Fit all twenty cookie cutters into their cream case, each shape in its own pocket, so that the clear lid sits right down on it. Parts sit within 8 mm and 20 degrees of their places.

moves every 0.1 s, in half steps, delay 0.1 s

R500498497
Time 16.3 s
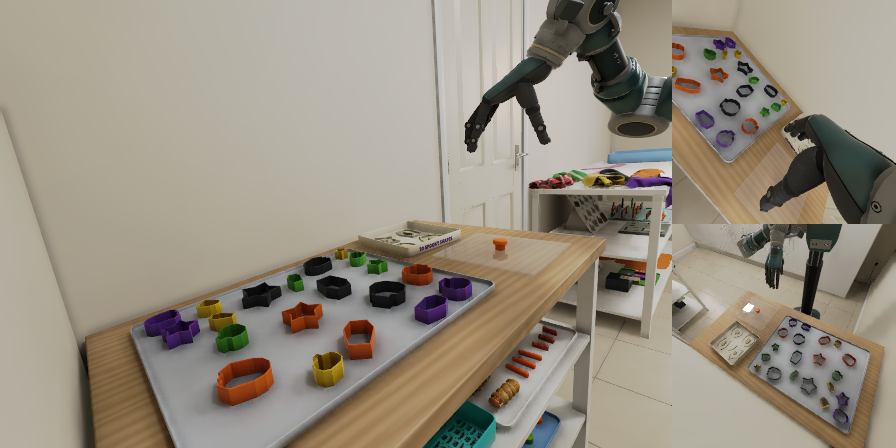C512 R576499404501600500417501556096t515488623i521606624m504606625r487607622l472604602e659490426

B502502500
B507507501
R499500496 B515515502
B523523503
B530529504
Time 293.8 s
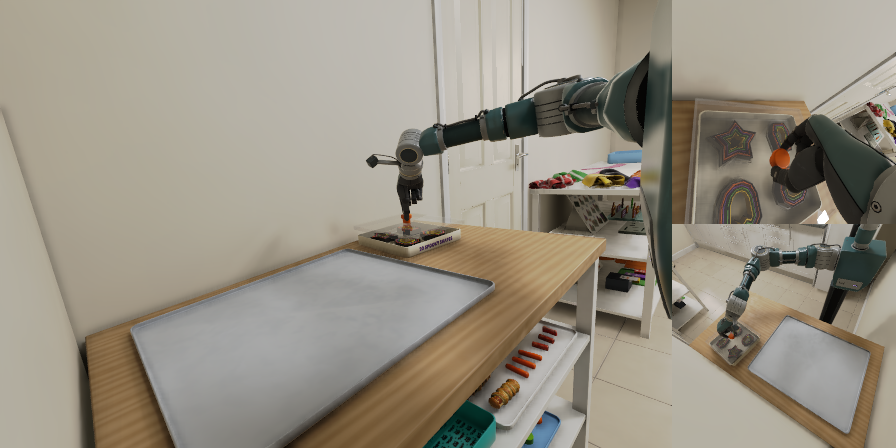C512 R546545489499600500512500599015t515527624i515568625m507545563r490542556l478542551e611486414

hold
Rt500512497r500501499
hold
hold
hold
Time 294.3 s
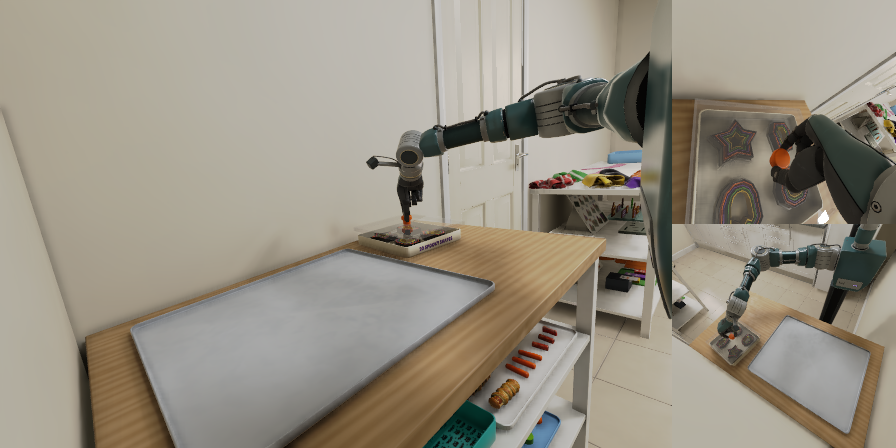C512 R546546489499600500512500599014t515527624i515568625m507545563r490543556l478542551e611486414

hold
hold
R501496496
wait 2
R501496496
R501498496
R500502498
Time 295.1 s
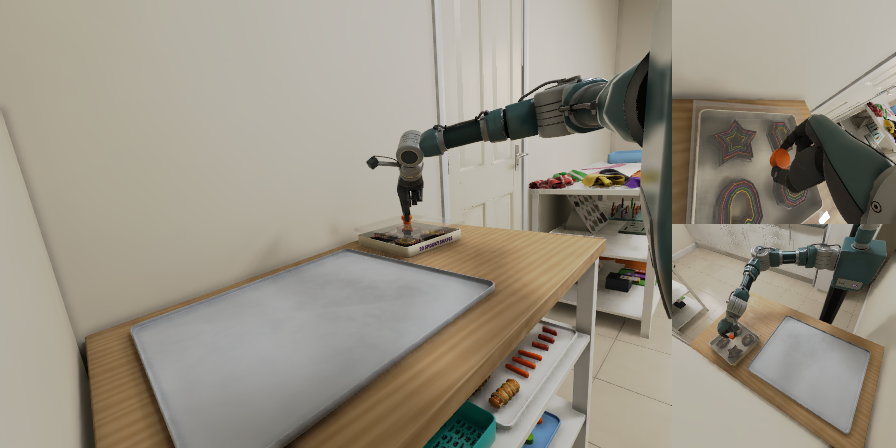C512 R546546489499600500512500599014t515527624i515568625m507545563r490543556l478542551e611486414

R500506498500502500500
R498506500
R498504500500502498500
R498504498
R501504496
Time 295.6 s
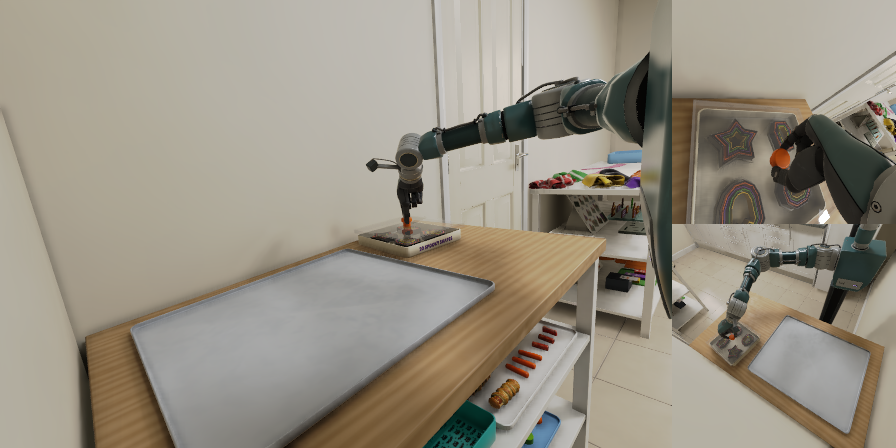C512 R546547490500600500513500599014t515527624i515568625m507545563r490543556l478542551e610487415

R501506496
R501506496500502500500
R498506498
R498506498
R501506496
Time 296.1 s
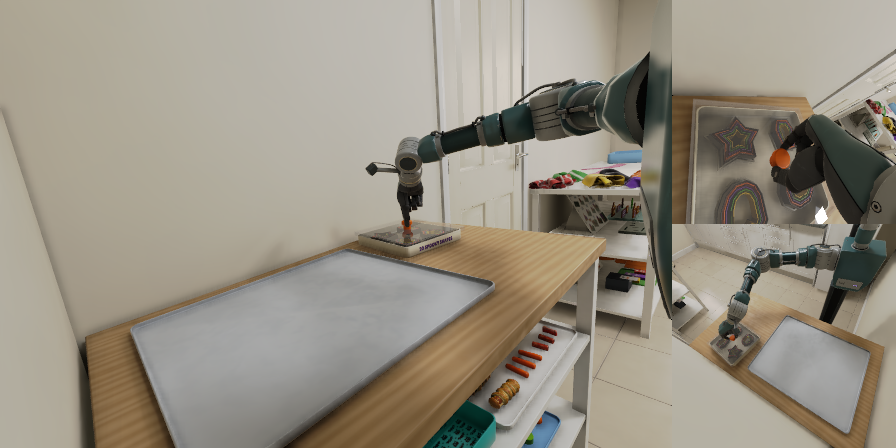C512 R546550490500600500514500599014t515527624i515568625m507545563r490543556l478542551e609487415

R501506496
R501506496
hold
hold
R500502498t500506499i501494499
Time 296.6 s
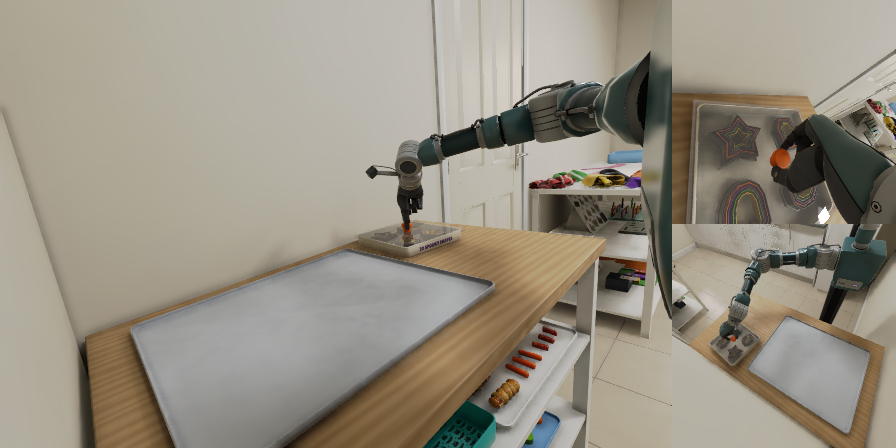C512 R546552490500600500514500599014t515527624i515568625m507545563r490543556l478542551e609488415

R500504498t499500500i500499500
Rt500499500i500501500
Rt500498500i500502500
Rt500498500i500502500
Rt500498500i500503500
Rt500492500i500508500m500499504r500499504l500499503
R501494496t501487500i501512500m500499506
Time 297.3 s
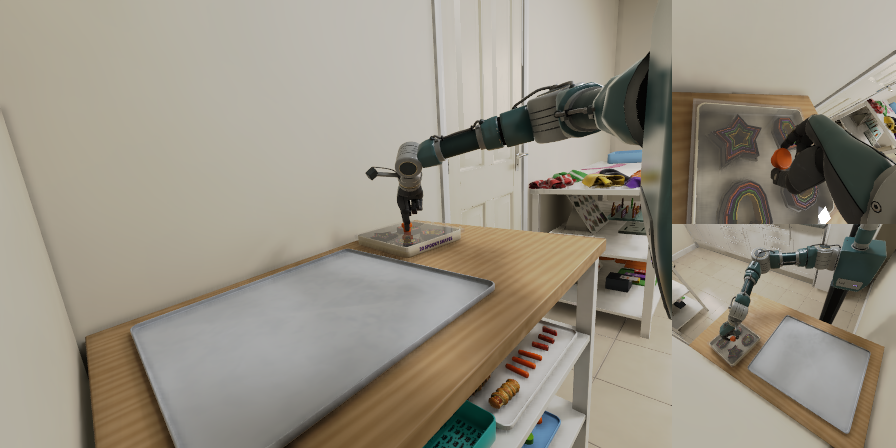C512 R546552490500600500514500599019t514524624i514571625m507545563r490543556l478542551e608488415

R501486496t501483500i501516500m500500506r500498507l501498506
R501476496t500482500i500517500m500500506l500499504
R501462496t500482500i500517500m500500505r500500504l500500503
R501450494t500482499i500516498m500499504r500500502l500500502
R509440487t501488498i501511498r500500502
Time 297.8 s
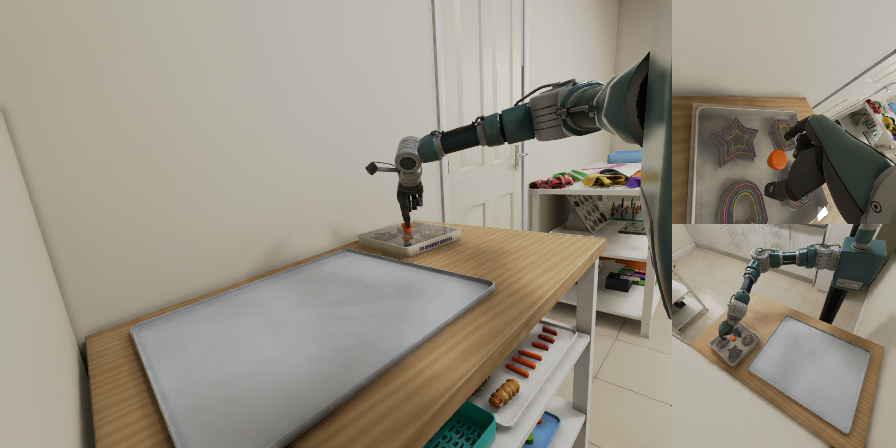C512 R546548490500600500515500599054t514500625i515595626m507544572r490541563l478540557e609487415

R522434480i500506498e528482491
R539432467500502498500r500500502l501500501e544480484
R552432455
R562434445
R567438442
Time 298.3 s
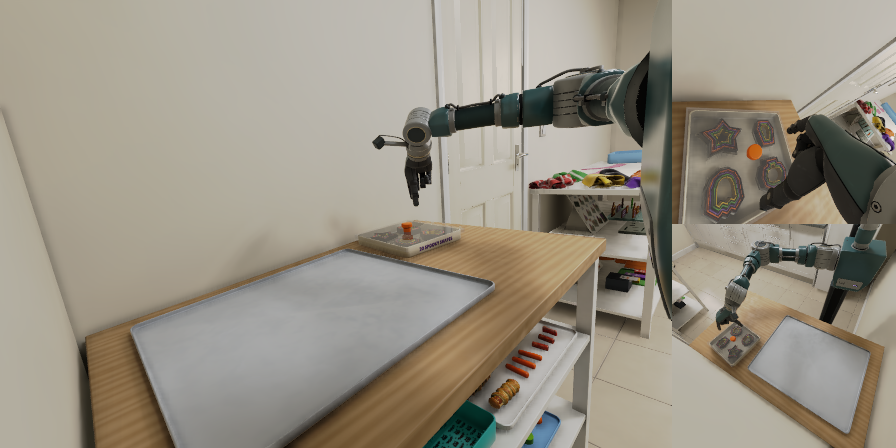C512 R554531483500600500515500599071t515488623i515606623m507543574r490541566l479539559e619483411

R564450446
R557464450
R542480462
R528490473
R513496484
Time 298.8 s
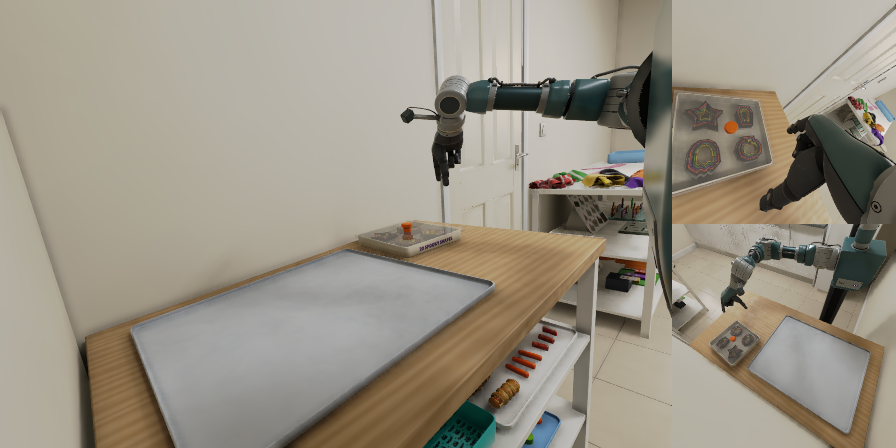C512 R569520470500600500515500599071t515488623i515606623m507543574r490541566l479540559e636488403

hold
R500498498
hold
hold
hold
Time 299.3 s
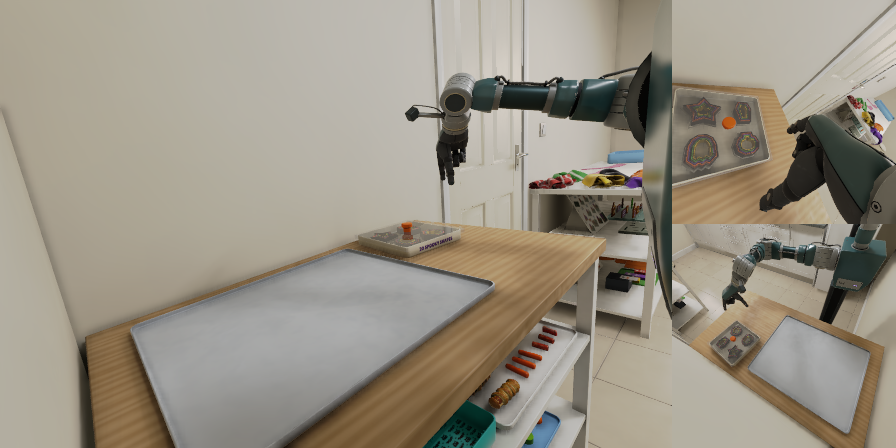C512 R571519469501600500515500599071t515488623i515606623m507543574r490541566l479540559e637489402

hold
hold
hold
hold
hold
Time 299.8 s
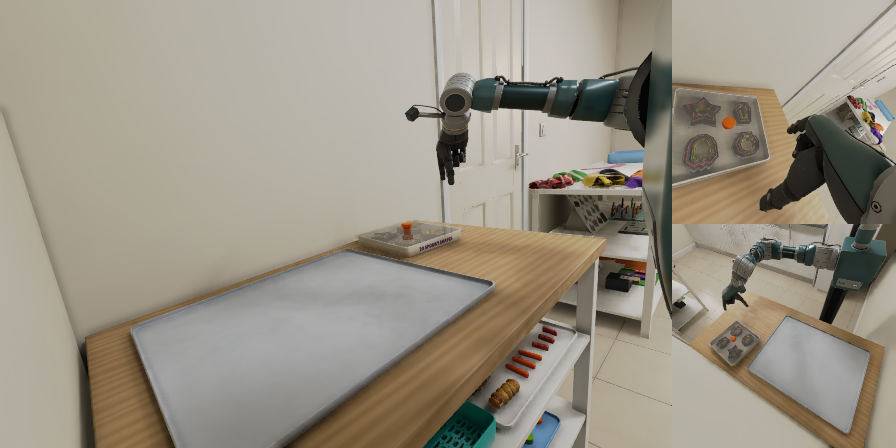C512 R571519469501600500515500599071t515488623i515606623m507543574r490541566l479540559e637489402

hold
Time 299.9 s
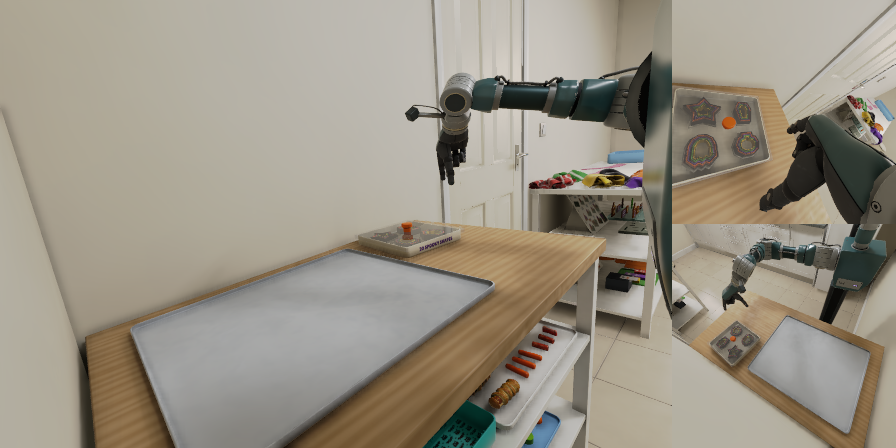C512 R571519469501600500515500599071t515488623i515606623m507543574r490541566l479540559e637489402

hold
hold
hold
hold
hold
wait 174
done
